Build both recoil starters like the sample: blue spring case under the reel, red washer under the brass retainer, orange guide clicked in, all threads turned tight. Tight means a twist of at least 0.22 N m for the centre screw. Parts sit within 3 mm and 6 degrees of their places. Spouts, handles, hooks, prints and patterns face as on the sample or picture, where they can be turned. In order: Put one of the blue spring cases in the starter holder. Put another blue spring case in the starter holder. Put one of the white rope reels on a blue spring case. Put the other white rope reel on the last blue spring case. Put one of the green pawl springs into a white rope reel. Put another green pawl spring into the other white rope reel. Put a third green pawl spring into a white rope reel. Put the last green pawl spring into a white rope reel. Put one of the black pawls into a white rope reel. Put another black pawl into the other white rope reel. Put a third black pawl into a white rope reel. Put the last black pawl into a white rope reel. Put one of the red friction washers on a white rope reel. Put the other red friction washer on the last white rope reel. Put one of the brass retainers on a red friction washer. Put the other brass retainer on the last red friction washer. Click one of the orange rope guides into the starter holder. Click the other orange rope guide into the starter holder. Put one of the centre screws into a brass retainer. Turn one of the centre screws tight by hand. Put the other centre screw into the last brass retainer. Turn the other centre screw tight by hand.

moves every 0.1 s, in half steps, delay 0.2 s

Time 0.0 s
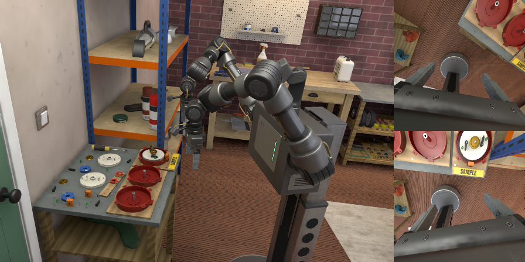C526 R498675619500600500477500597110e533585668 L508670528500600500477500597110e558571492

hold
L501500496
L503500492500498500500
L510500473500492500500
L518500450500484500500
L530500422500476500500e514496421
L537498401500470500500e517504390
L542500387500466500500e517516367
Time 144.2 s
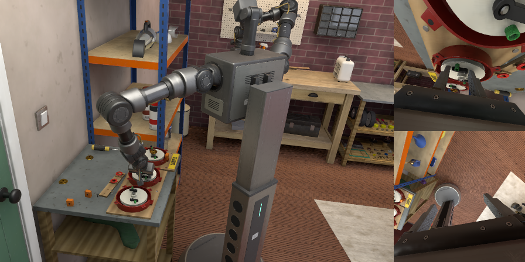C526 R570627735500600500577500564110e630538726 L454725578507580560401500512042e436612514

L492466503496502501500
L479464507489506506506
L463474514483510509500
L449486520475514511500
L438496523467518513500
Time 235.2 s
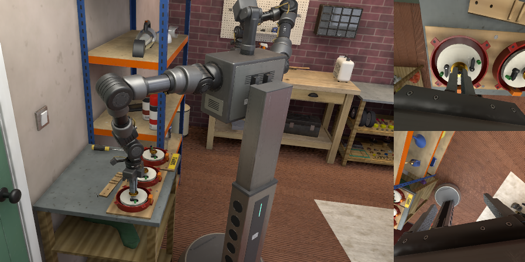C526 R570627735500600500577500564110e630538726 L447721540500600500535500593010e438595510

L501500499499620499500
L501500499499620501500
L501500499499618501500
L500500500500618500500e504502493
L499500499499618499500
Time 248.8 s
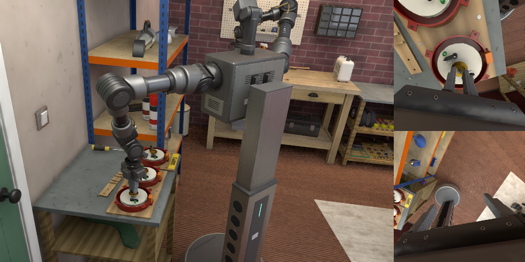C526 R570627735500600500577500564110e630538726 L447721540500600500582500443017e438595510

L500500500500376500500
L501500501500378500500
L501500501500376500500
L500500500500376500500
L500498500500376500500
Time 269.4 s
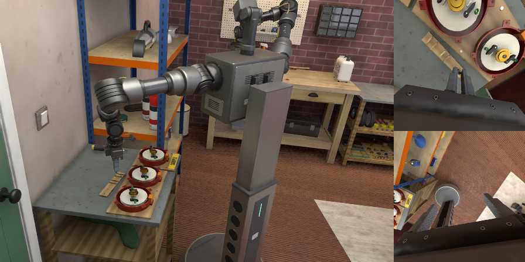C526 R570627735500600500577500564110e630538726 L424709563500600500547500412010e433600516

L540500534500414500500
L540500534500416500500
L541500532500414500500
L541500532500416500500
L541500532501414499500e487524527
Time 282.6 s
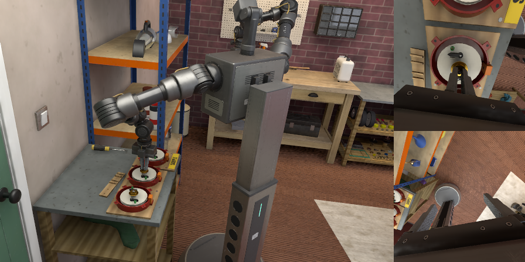C526 R570627735500600500577500564110e630538726 L452720586500600500594500466010e426626536

L500500500500620500500e497494506
L500500500500620500500
L500500500500618500500
L500500500500618500500
L500500500500620500500
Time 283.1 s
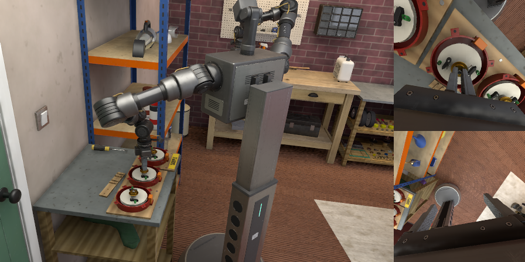C526 R570627735500600500577500564110e630538726 L452721586500600500523500403010e426625536

L500500500500620500500
L500500500500620500500
L500500500500620500500
L500500500500620500500
L500500500500618500500
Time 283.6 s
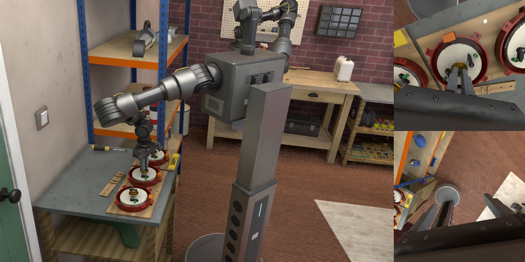C526 R570627735500600500577500564110e630538726 L452721586500600500432500426010e426626536

L500500500500620500500
L500500500500620500500e496496504
L500500500500620500500
L500500500500618500500
L500500500500618500500
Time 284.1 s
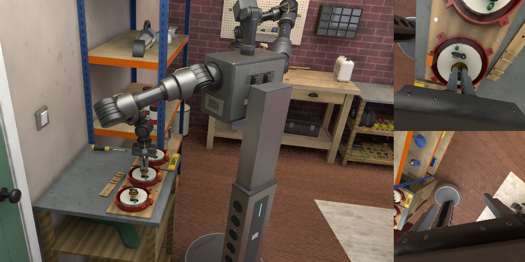C526 R570627735500600500577500564110e630538726 L452721586500600500401500516010e426626536

L500500500500620500500
L500500500500616500500
L500500500500602500500
L500500500500582500500
L500500500500548500500
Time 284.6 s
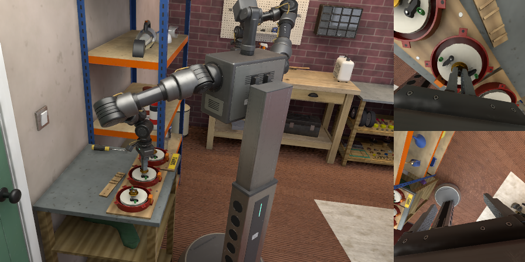C526 R570627735500600500577500564110e630538726 L452721586500600500457500590010e426626536

hold
hold
hold
L500500500500500500507
hold
hold
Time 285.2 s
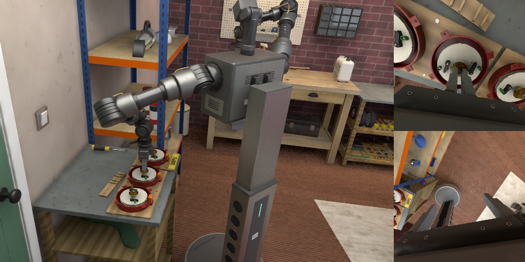C526 R570627735500600500577500564110e630538726 L452721586500600500494500600010e426626536

hold
L500500500500486500500
L500500500500460500500
L500500500500430500500
L500500500500404500500
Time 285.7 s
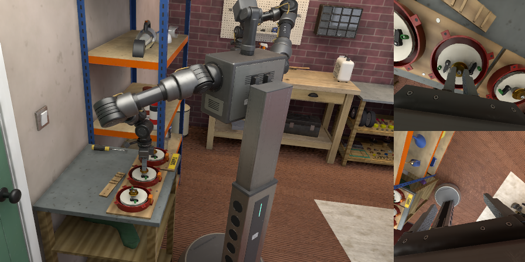C526 R570627735500600500577500564110e630538726 L452721586500600500488500599017e426626536

L500500500501388501500e499494501
L500500500501382501500
L500500500500382500500
L501500499500382500500
L500500500500380500500
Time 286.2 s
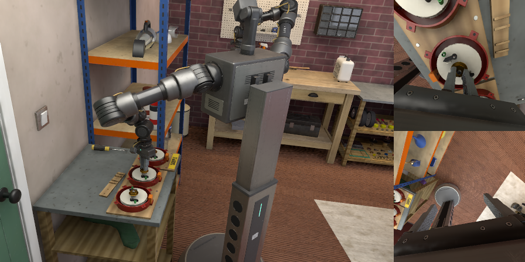C526 R570627735500600500577500564110e630538726 L452721586500600500419500559017e426625536

L500500500500382500500
L500500500500382500500
L501500499500380500500
L500498500500380500500
L500498500500382500500
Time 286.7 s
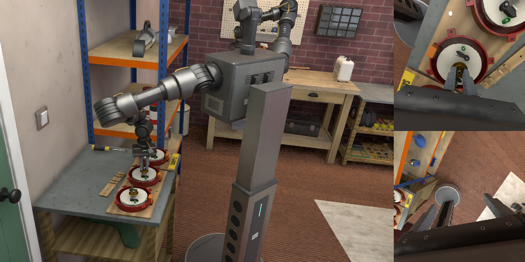C526 R570627735500600500577500564110e630538726 L452721586500600500406500466017e426626536

L500500500500382500500
L500500500500382500500e499498501
L500500500500380500500
L500500500500382500500
L500500500500382500500
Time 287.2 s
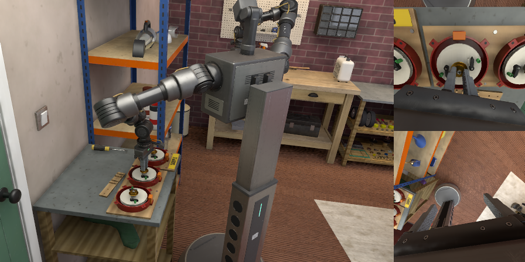C526 R570627735500600500577500564110e630538726 L452721586500600500476500403017e426626536

L500500500499382501500
L500500500500382500500
L501500501500380500500
L500500500500378500500e497496503
L500500500500380500500
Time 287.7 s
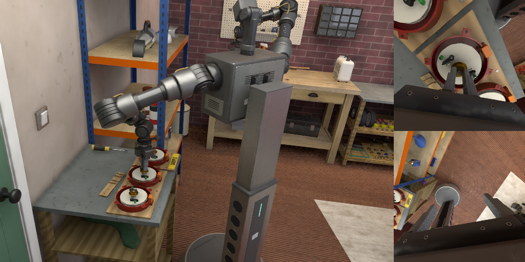C526 R570627735500600500577500564110e630538726 L452721586500600500567500425017e426626536

L500500500500382500500
L500500500500382500500
L500500500500382500500
L500500500500380500500
L501500499500390500500
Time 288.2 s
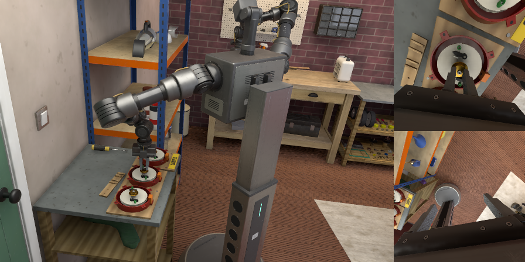C526 R570627735500600500577500564110e630538726 L452721586500600500599500514017e426626536

L500500500500408500500
L500498500500434500500
hold
L501500501500490500500
L500500500
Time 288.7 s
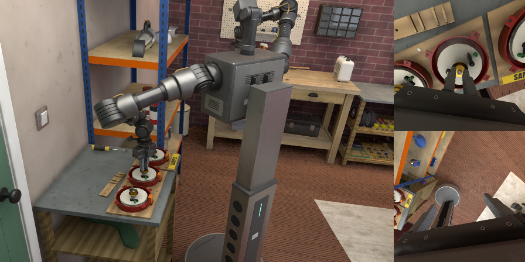C526 R570627735500600500577500564110e630538726 L452721586500600500563500578017e426627536

L500500500500500500491
hold
hold
hold
L500500500500514500500
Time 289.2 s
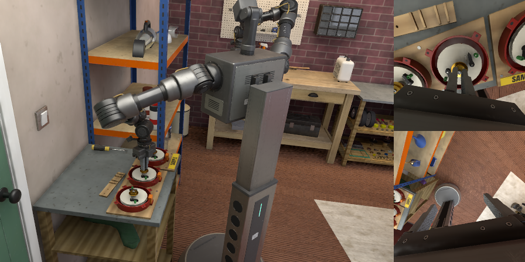C526 R570627735500600500577500564110e630538726 L452721586500600500561500579010e426627536

L500500500500540500497
L500500500500570500500
L500500500500596500500
L500500500500610500500e497494503
L500500500500618500500
